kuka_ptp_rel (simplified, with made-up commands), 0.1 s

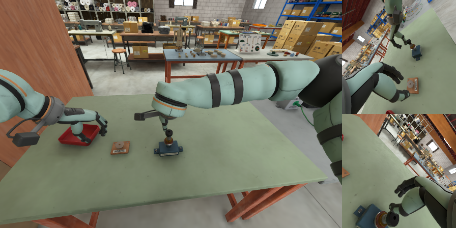R joints 118 48 -90 110 -138 91 -111, 533 -39 112, 0 0 -100, 100 -7 0, 26, tips 13 22 104, 20 61 105, 5 61 105. L joints 66 72 -28 121 115 -90 39, 476 175 143, 0 0 -100, -64 77 -1, 27, tips 13 -20 105, 20 -60 105, 5 -59 105. Torso joints 177. Base. Camera 199 -10 443, 76 -11 -64, -13 -99 3

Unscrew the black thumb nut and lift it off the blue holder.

R: PTP_REL {A1 -0.28, A2 0.75, A3 0.33, A4 1.63, A5 -0.53, A6 0.71, A7 0.44}
R: GRIP(31.6)
R: SET_thumb({thumb_x 0.4, thumb_y -2.1, thumb_z 0.7})
L: PTP_REL {A1 -0.09, A2 -0.14, A3 -0.08, A4 -0.13, A5 -0.14, A6 0.02, A7 -0.10}
L: GRIP(27.2)
